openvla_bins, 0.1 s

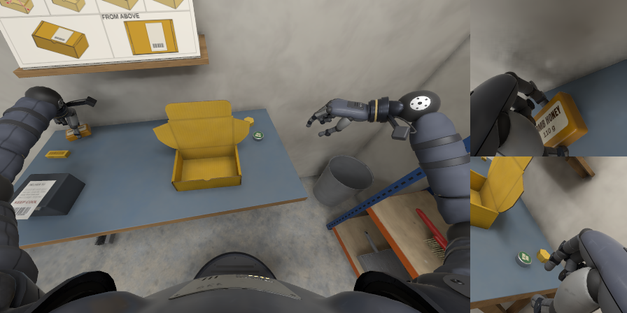R 268 -92 528, -37 40 83, -80 -59 -7, 21, tips 15 22 124, 16 72 126, 6 44 75, -10 40 66, -21 39 60. L -658 -109 668, -23 69 68, 56 67 -49, 34, tips 15 -13 124, 15 -81 125, 6 -44 64, -10 -41 58, -22 -41 52. Base. Head 0 52. Camera 1352, 0 -62 -79

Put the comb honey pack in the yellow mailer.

128 128 128 128 128 128 57 128 128 128 128 128 128 128 128 128 128 128 128 128 128 128 121 132 120 128 135 138 52 128 128 128 128 128 128 128 127 127 128 128 128 128 128 128 128 128 128 128 128
